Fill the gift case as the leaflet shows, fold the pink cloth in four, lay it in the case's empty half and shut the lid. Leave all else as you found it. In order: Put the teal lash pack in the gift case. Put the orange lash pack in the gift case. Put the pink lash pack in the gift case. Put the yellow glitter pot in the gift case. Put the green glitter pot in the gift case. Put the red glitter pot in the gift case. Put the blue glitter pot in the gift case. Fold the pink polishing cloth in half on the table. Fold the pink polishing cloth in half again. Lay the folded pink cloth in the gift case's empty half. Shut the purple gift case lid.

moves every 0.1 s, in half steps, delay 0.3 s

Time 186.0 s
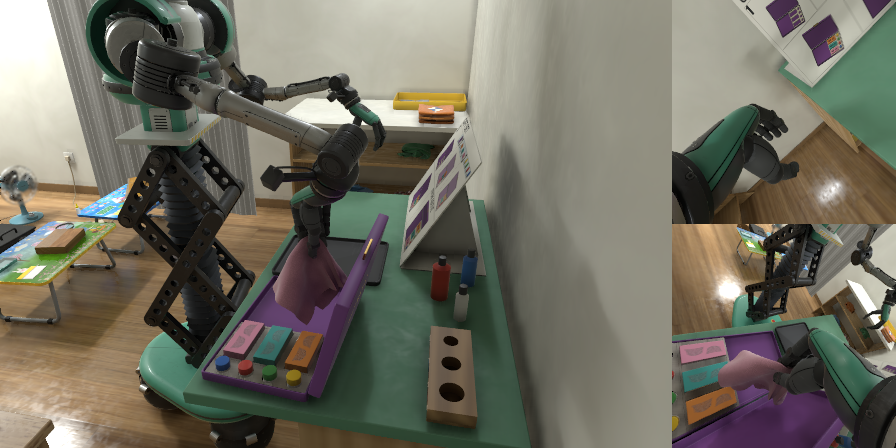C526 R486595421501600497454503589000t515535625i523549625m505550626r488547622l472565609e430524439 L525607612499600501409499540051t514487624i521421626m504421625r488420621l473418609e427570656

R475540525491506489500
R472540527491504491500l500499500
R474540531491502491500
R474540533491502491500
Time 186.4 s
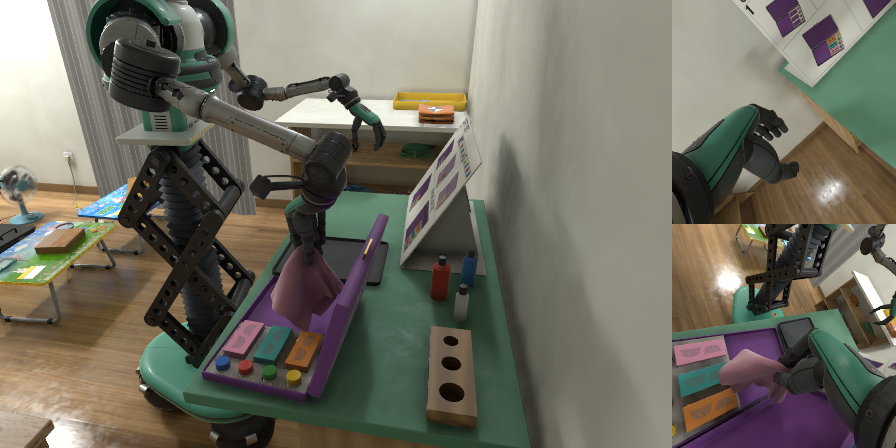C526 R482603425507599491457511590000t515535625i523549625m505550626r488547622l472564609e419524434 L525607612499600501409499540051t514487624i521421626m504421625r488420621l473418609e427570656

R476538533491502489500l500499500
R478538531491500489500
R482536532491498491500l501499500
R486536532493498491500l501499500
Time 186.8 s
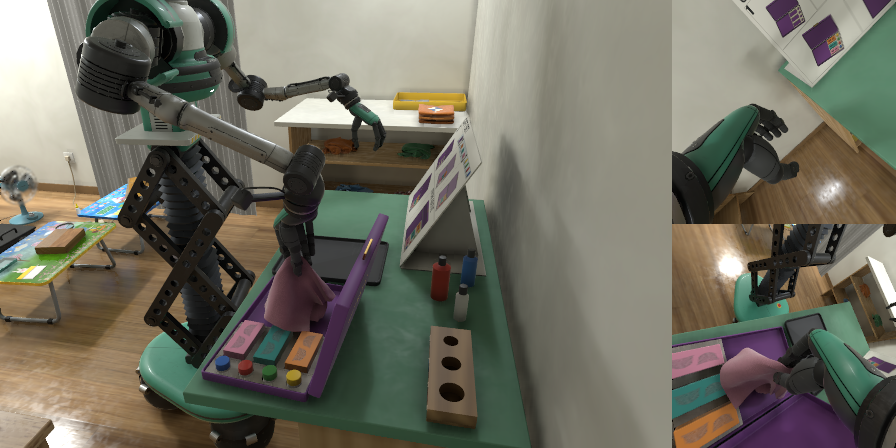C526 R477612431514598483461521590000t515535625i523549625m505550626r488547622l472563609e410523431 L525607613499600500409499540051t514487624i521421626m504421625r488420621l473418609e427570656

R486536530493496493500
R488534531491496493500l500499500
R490534531491496493500
R492532529493496493500l500499500
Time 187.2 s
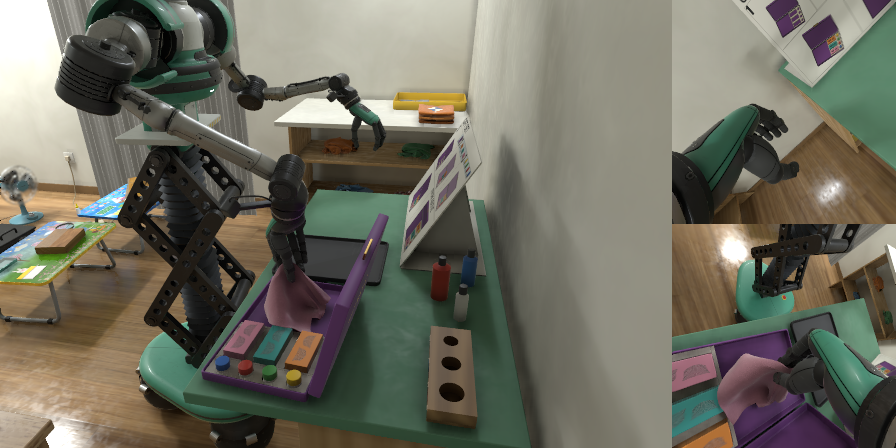C526 R473620438521595477461529587000t515535625i523549625m505550626r488547622l473562609e406523431 L525607612499600501409499540051t514487624i521421626m504421625r488420621l473418609e427570656

R493530525493496493500l500499500
R495526524493496493500
R498520518495496495500l500498500
R499510510
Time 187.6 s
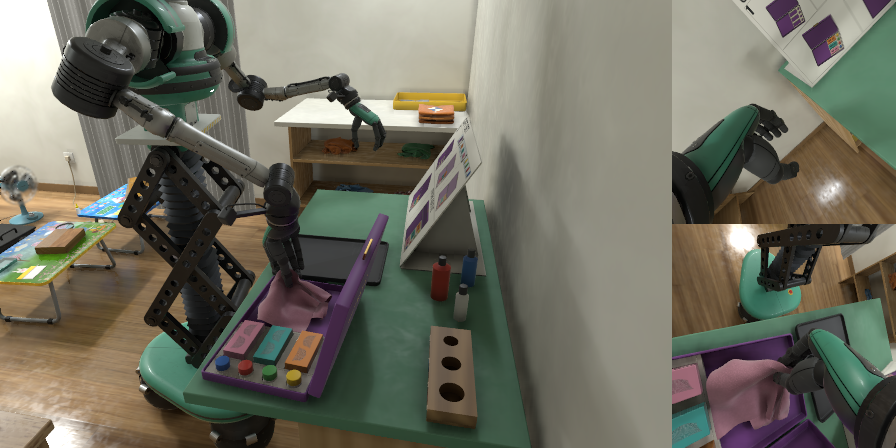C526 R471628444526592472460537584000t515535625i523549625m505550626r488547622l472561609e406524431 L525607612499600501409499540051t514487624i521421626m504421625r488420621l473418609e427570656

hold
R498500500l501498500
hold
hold
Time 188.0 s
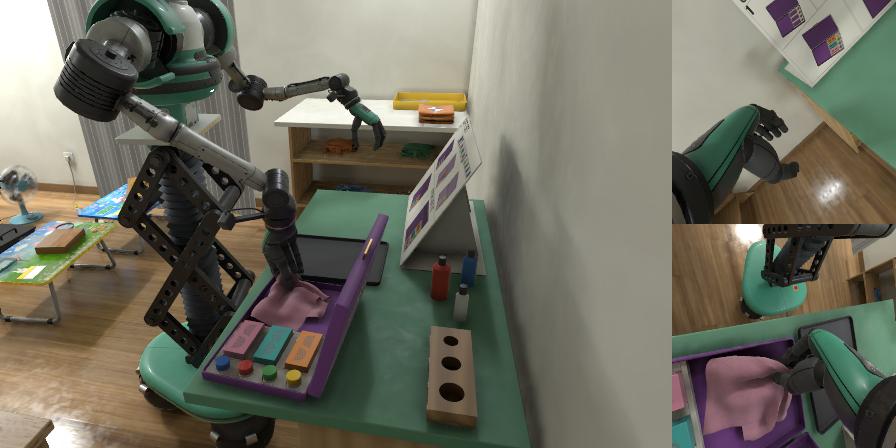C526 R471631447530591470460541582000t515535625i523549625m505550626r488547622l472559609e407525431 L525607612499600501409499540051t514487624i521421626m504421625r488420621l473418609e427570656

R507478489507504505500l500499499
R515456476513506510500
R520442468516508514500
R522438467518508516500
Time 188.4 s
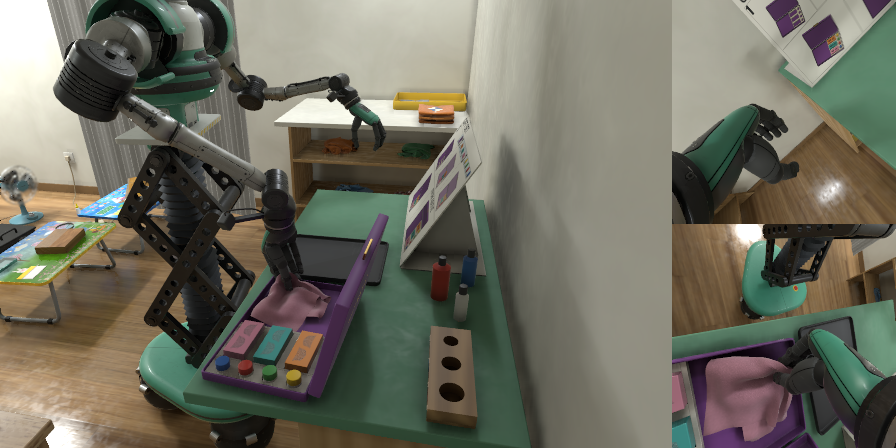C526 R471630446528592471460538583000t515535625i523549625m505550626r488547622l473557609e406525431 L525607613499600501409499540051t514487624i521421626m504421625r488420621l473418609e427570656

R524434473518510514500i497488495
R523432479518510514500
R522426489518514516500
R522420501518518516500e522486503
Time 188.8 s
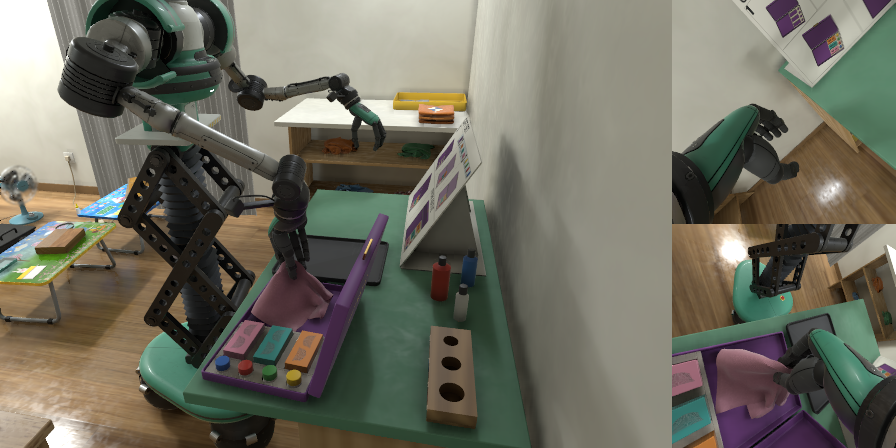C526 R475617440517597482462523590000t515535625i522549625m505550626r488547622l472557608e408523431 L525607612499600501409499540051t514487624i521421626m504421625r488420621l473418609e427570656

R524416519518524514500
R525420542517528512500
R522442565511530509500
R522464583505532505500
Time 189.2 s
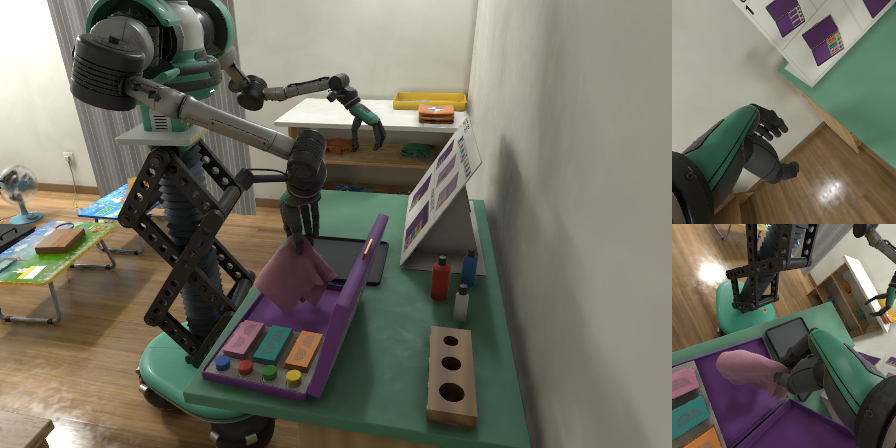C526 R480600441504600495473506596000t515535625i522549625m505550626r488547622l472557608e412521432 L525607612499600501409499540051t514487624i521421626m504421625r488420621l473418609e427570656

R520484593502534500500
R520496595500534500500
R520502597500532500500
R520504599502532498500
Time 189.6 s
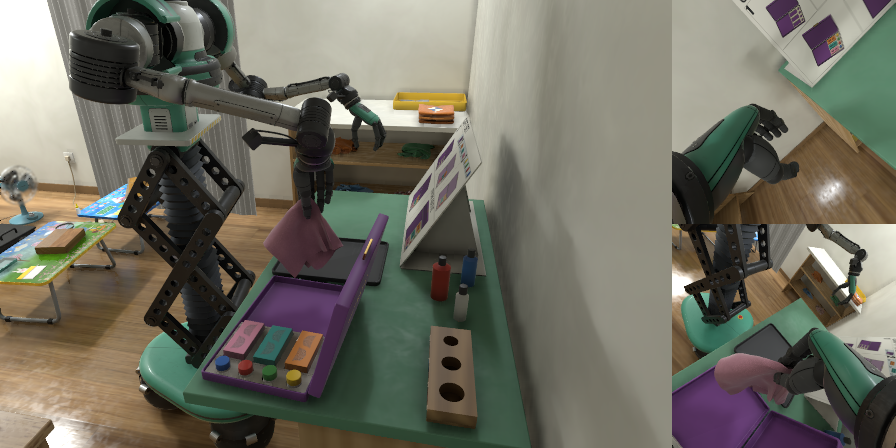C526 R484591458499600499497501600000t515535625i522549625m505550626r488547622l472557608e410520431 L525607612499600501409499540051t514487624i521421626m504421625r488420621l473418609e427570656

R520504599502532498500
R522504598500532498500
R522504598500532498500
R522506600500532498500e537500511
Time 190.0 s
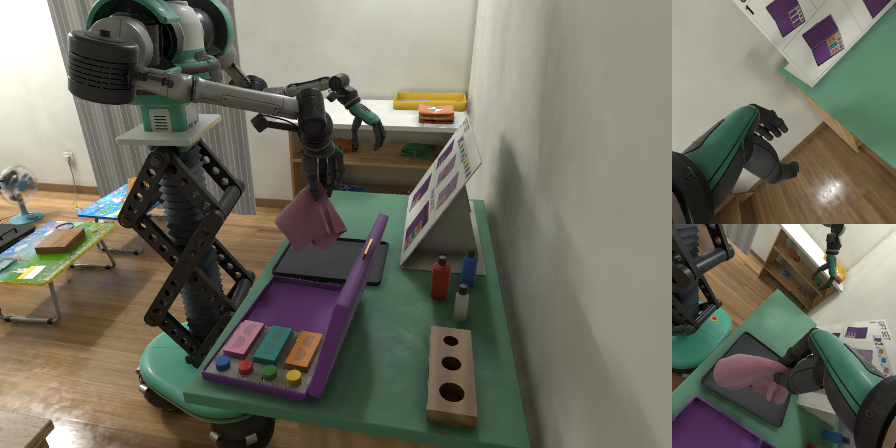C526 R488591479499600500521500598000t515535625i522549625m505550626r488547622l472557608e411520431 L525607612499600501409499540051t514487624i521421626m504421625r488420621l473418609e427570656

R522510598500530498500e545498514
R524516596498528498500
R524528594496526499500
R527532590494522501500e570522535
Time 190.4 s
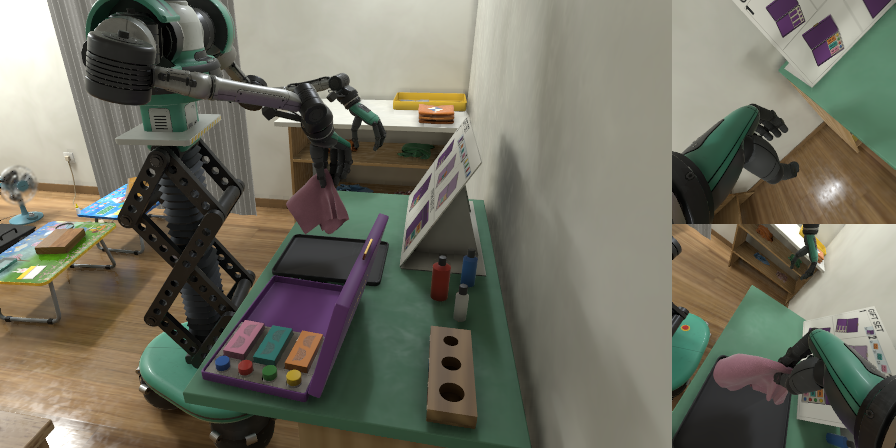C526 R493593500499600500543501590000t515535625i522549625m505550626r488547622l472557608e419520434 L525607612499600501409499540051t514487624i521421626m504421625r488420621l473418609e427570656

R517524573494510499500e544558532
R509514539496504498500e503592521
R505510505498506500500e476598513
R504510497498506500500e478576515
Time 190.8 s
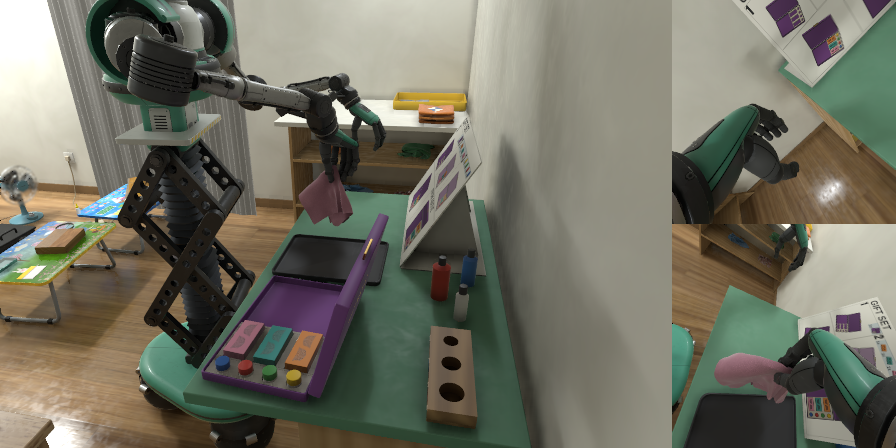C526 R498598519497600496555505583000t514535625i522549625m505550626r488547622l472557608e432527440 L525607613499600501409499540051t514487624i521421626m504421625r488420621l473418609e427570656

R506508503498504500500e490554517
R507506511498504500500e495544520
R506508515e497542520
R506506513498502500500e497538520
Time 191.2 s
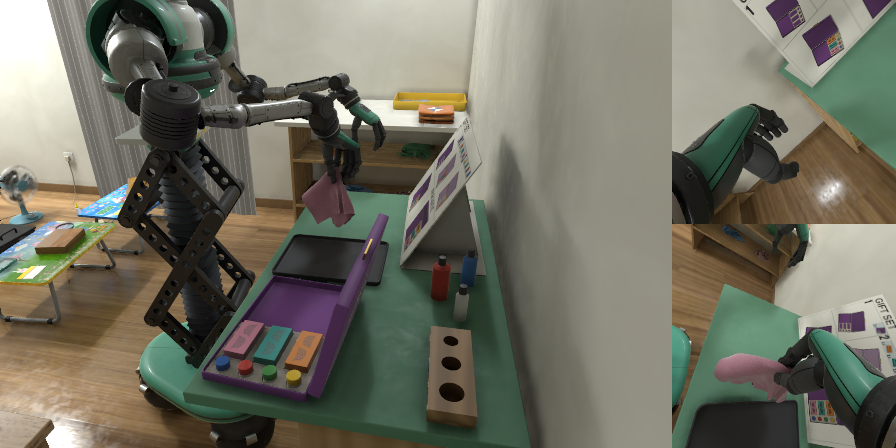C526 R499600520497600495558506581000t514535625i522549625m505550626r488547622l472557608e428543444 L525606612499600501409499540051t514487624i521421626m504421625r488420621l473418609e427570656

R505510511498502500500e499538522
R504508513498504500500e499534522
R504508513498504500500e499532522
R513518522496502501500e510532532
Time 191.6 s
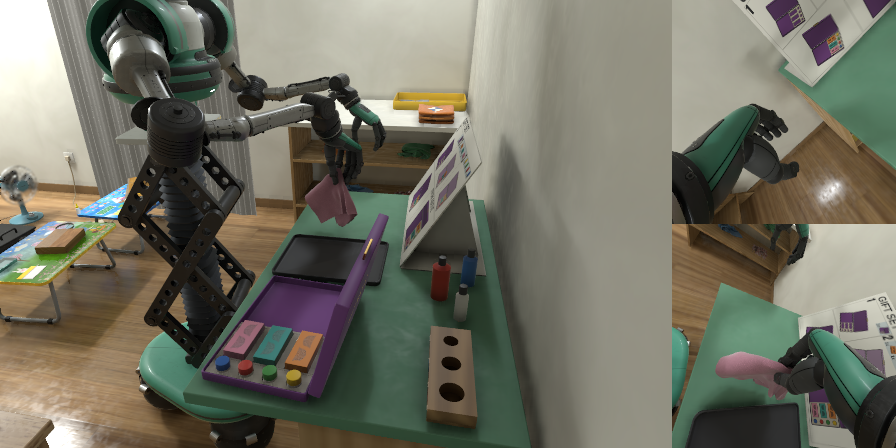C526 R500602523496600494560507580000t514535625i522549625m505550626r488547622l472557608e427552448 L525607613499600500409499540051t514487624i521421626m504421625r488420621l473418609e427570656

R522534535492500503500e526532546
R527544542490500503500
R529548540490500503500
R529544538490500503500
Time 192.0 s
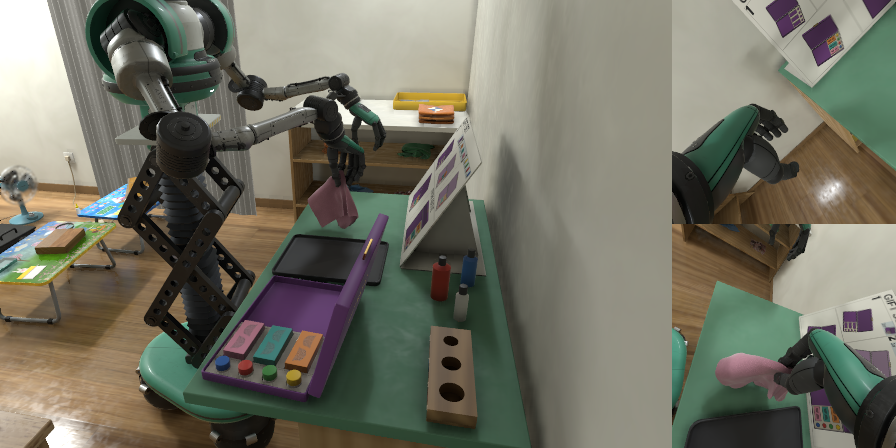C526 R503607528495599490561511578000t514535625i522549625m505550626r488547622l472557608e430559456 L525607612499600501409499540051t514487624i521421626m504421625r488420621l473418609e427570656

R527542538492500503500
R528540536492500503500
R526538534492498503500
R526536534492498503500
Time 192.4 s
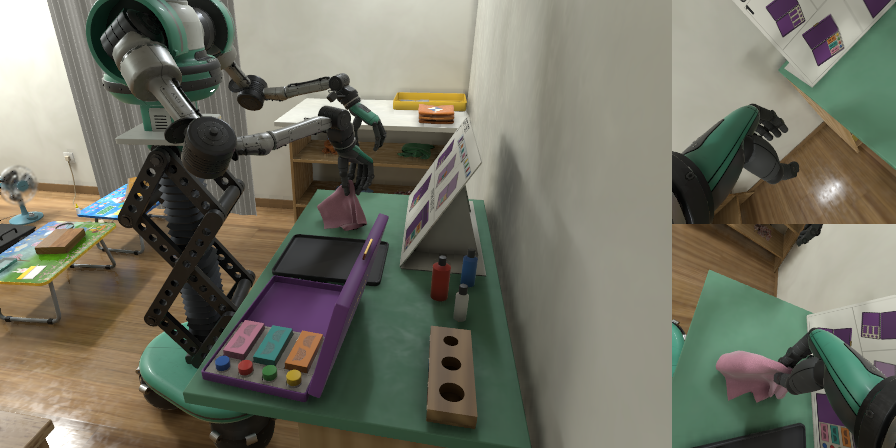C526 R509617536492598483561518577000t514535625i522549625m505550626r488547622l472557608e438563467 L525607612499600501409499540051t514487624i521421626m504421625r488420621l473418609e427570656

R524536533492500503500
R524532531492500501500
R522530529492500501500
R519528527494500501500
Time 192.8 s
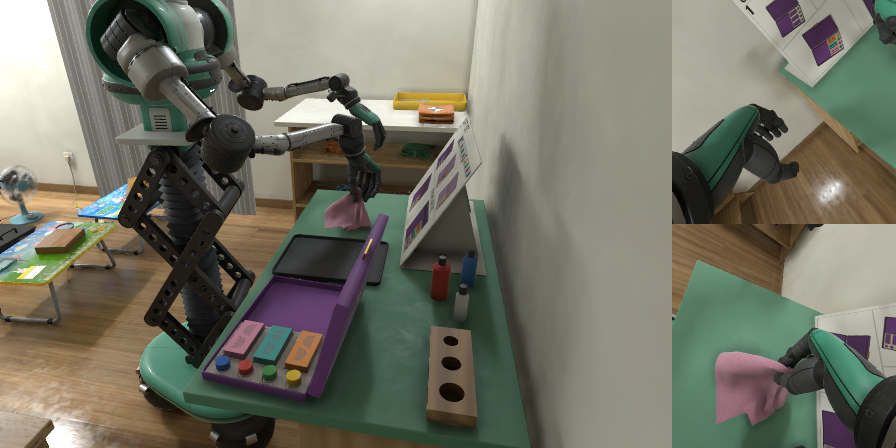C526 R514625543489597476559525576000t514535625i522549625m505550626r488547622l472557608e444564479 L525607613499600501409499540051t514487624i521421626m504421625r488420621l473418609e427570656

R517524524494500501500
R512516516
R505506507498498500500
hold
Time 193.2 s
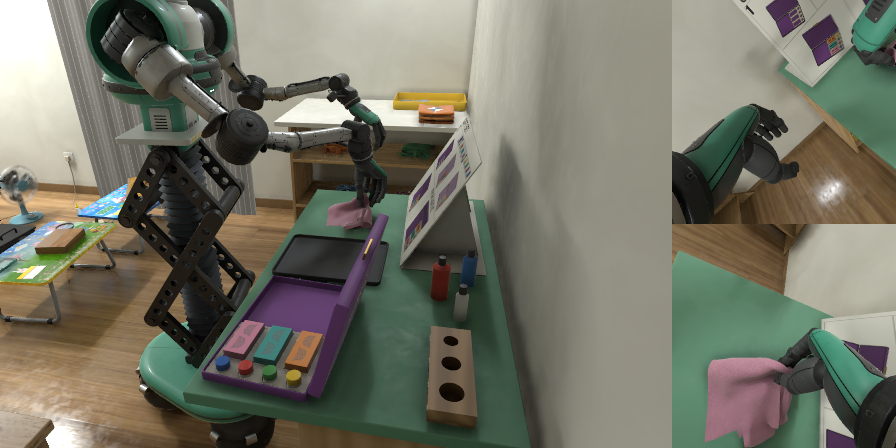C526 R519631549487595471559531575000t514535625i522549625m505550626r488547622l472557608e449563490 L525607612499600501409499540051t514487624i521421626m504421625r488420621l473418609e427570656

hold
hold
hold
Rt503523491i498489495m500493496r500501500l500501501
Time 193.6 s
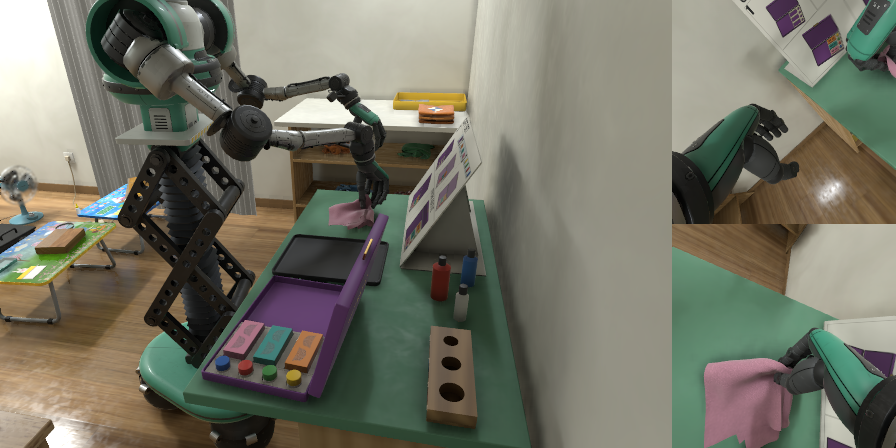C526 R519632549488595470558531575000t514535625i522549625m505550626r488547622l472557608e449563492 L525607612499600501409499540051t514487624i521421626m504421625r488420621l473418609e427570656

R500498500t502510496i499501500m499504499r499511502l499508502
R500496500t501491499i500520501m499522501r499522502l499516501
R502492500t501479500i501527501m500524501r499528500l500520500
R502486502t500476501i500525499m500516499r501520499
R501480504t500486500m500511498r501510498l501509499
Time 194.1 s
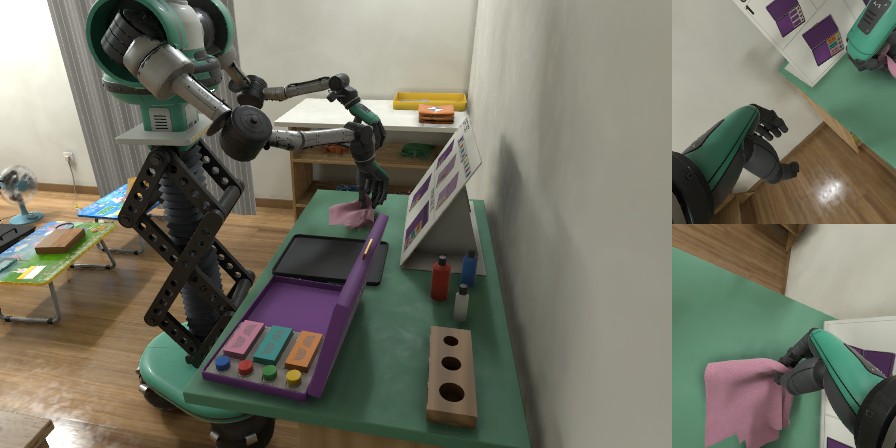C526 R519632549488595470558531575005t515536624i521555626m504558626r487558623l471566610e449563492 L525607613499600501409499540051t514487624i521421626m504421625r488420621l473418609e427570656

R502470502504500499500t500496500r501505499
R502458500508500497500
R497448496511498495500m500501500
R491442493513498494500
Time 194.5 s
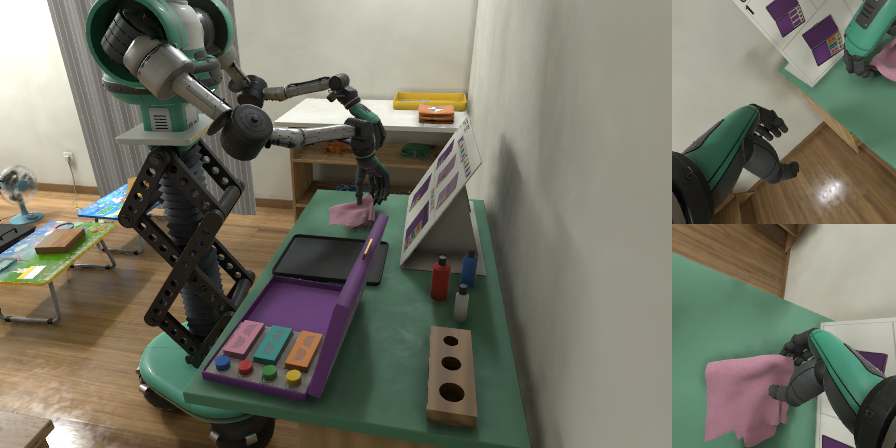C526 R520627550488595471558530576050t515514625i521579625m504578625r488578622l472581609e450562491 L525607613499600500409499540051t514487624i521421626m504421625r488420621l473418609e427570656

R485444490513498496500
R481452488511498495500
R487472490506498497500
hold
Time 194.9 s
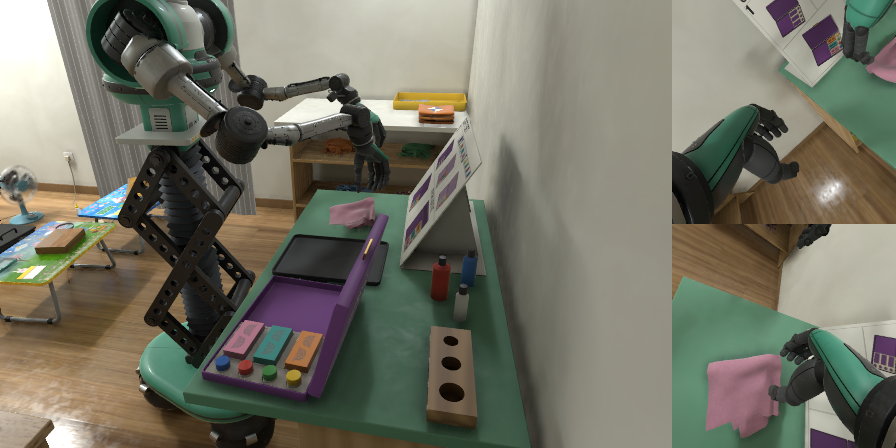C526 R518616549493598480558521579050t515514625i521580625m504579625r488580622l472582609e447562482 L525607612499600500409499540051t514487624i521421626m504421625r488420621l473418609e427570656

R500500500
R500500502500500502500
hold
R499498504502498500500
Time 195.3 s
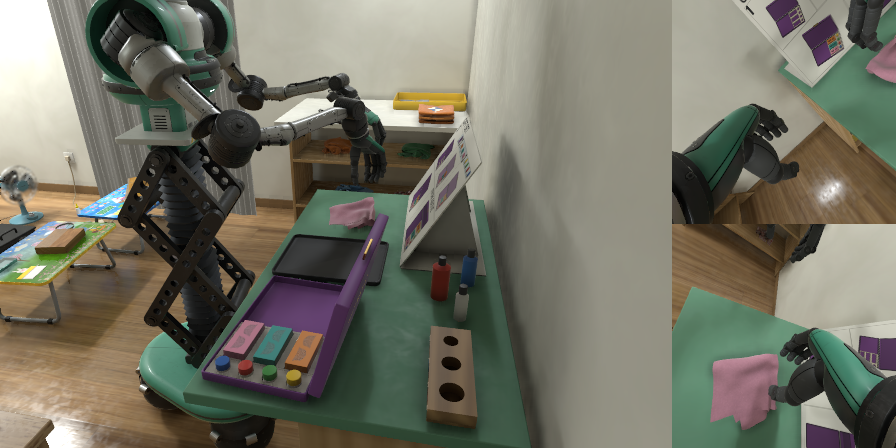C526 R517612548494598483558517580050t515514625i521580625m504579625r488580622l472582609e446562479 L525607612499600501409499540051t514487624i521421626m504421625r488420621l473418609e427570656

R496498514508496499500
R492496529516494498500e497502496
R488492545523490497500e495504495
R485486557531486494500e490508497
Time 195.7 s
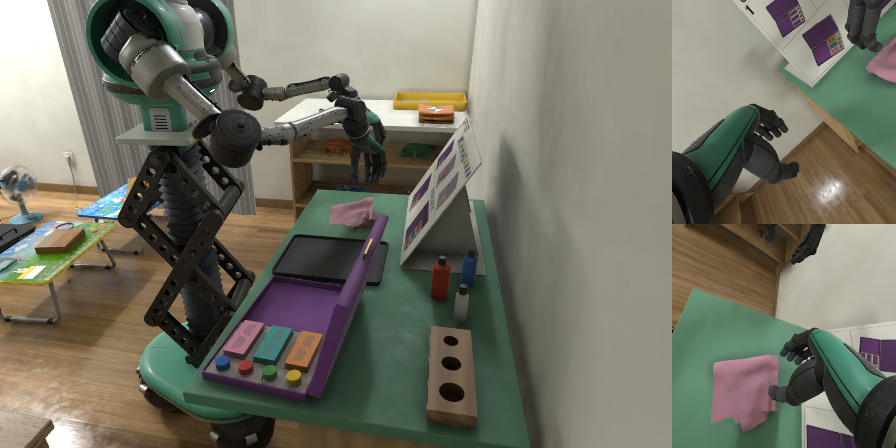C526 R517612550494599485557516581050t515514625i521580625m504579625r488580622l472582609e446562479 L525607612499600501409499540051t514487624i521421626m504421625r488420621l473418609e427570656

R483478568541486493500e486512498
R482468574548488490500e484514498
R482456578554492489500e480518497
R486442577560498486500e478520497
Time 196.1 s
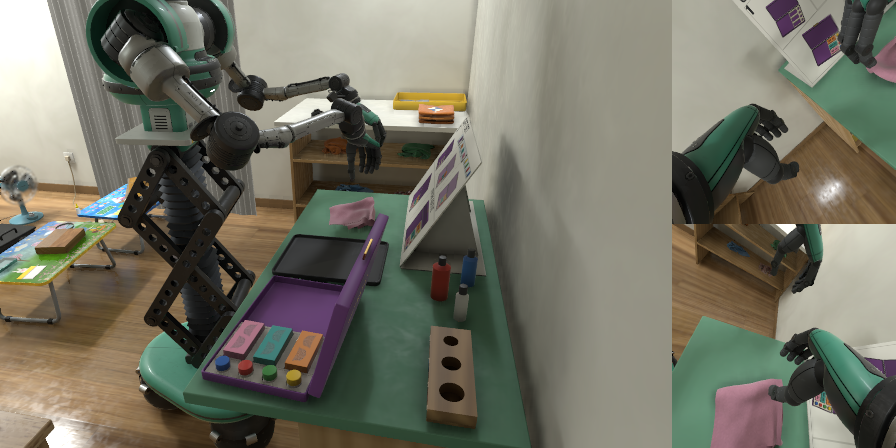C526 R514609562498600508549494587050t515514625i521580625m504579625r488580622l472582609e444564479 L525607613499600501409499540051t514487624i521421626m504421625r488420621l473418609e427570656

R493430568565504484500e476522497
R501422553565514484500e472522496
R514420534564524488500e470522498
R525422511562536492500e468522498
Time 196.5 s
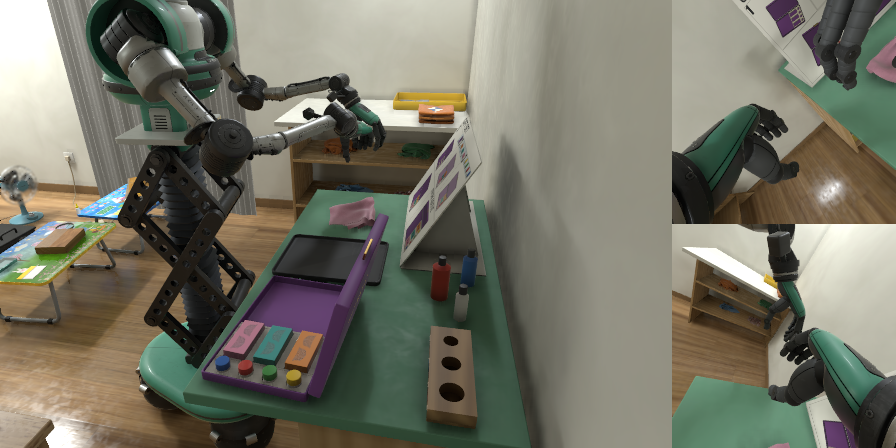C526 R511597580507587548544454577050t515514625i521580625m504579625r488580622l472582609e440568478 L525607612499600500409499540051t514487624i521421626m504421625r488420621l473418609e427570656

R538434487555546495500e466524498
R547454462546556500500e466524500
R552480440535564509500e464524501
R550506422524566515500e464522501
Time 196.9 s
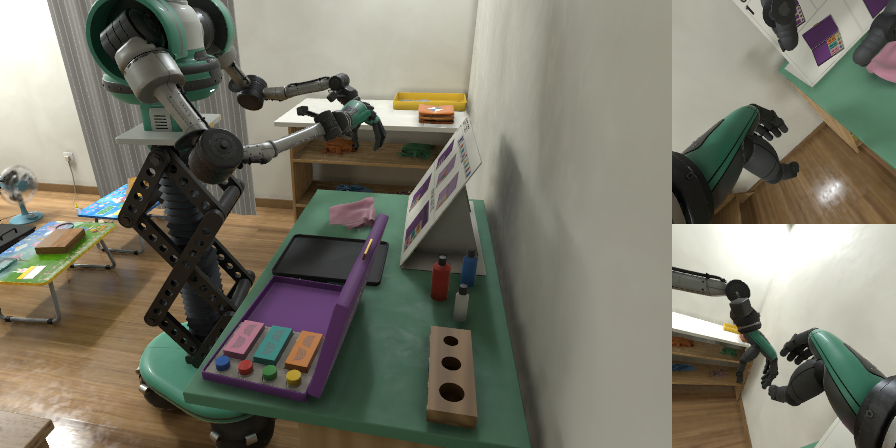C526 R517579585528558577554424537050t515514625i521580625m504579625r488580622l472582609e434572477 L525607613499600500409499540051t514487624i521421626m504421625r488420621l473418609e427570656

R544536409507566523500e467520502
R533560403492564531500e471516502
R514584407479556540500e475514503
R493594412468546546500e478512501
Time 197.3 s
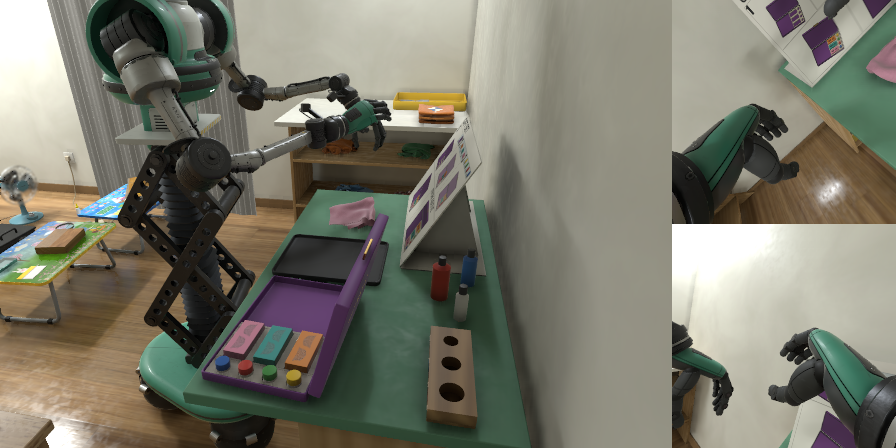C526 R529580568558549565569428493050t515514625i521580625m504579625r488580622l472582609e427576477 L525607613499600500409499540051t514487624i521421626m504421625r488420621l473418609e427570656

R471596424463532552500e482510502
R456592438463518554500e484506502
R446582453463508552500e488504502
R440570464468500548500e490504503
